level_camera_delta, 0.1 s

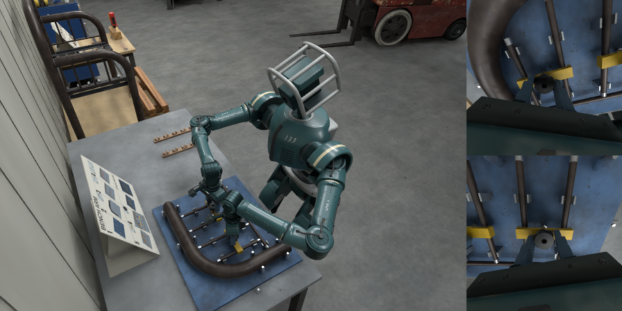R -96 1027 832, -1 100 0, -70 0 72, 39. L -13 1027 683, 0 100 0, 1 0 100, 38. Base. Camera 1100, -1 67 75, 100 1 0

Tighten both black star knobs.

R500499500500558499491 L500499500500558500462 B500500500
